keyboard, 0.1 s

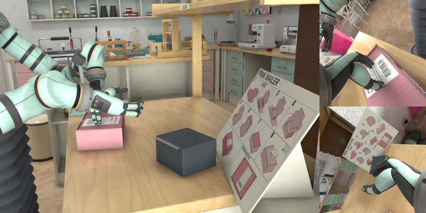R -75 173 749, 49 1 87, 73 55 -41, 39, tips 13 14 105, 17 66 105, 3 65 105. L -211 281 959, 6 98 18, -12 -17 98, 54, tips 12 -7 104, 17 -75 105, 4 -73 106. Base. Camera 1142, -1 26 97, 100 3 0

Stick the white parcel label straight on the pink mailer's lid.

L> a9 s1 x2 index 0 1 0
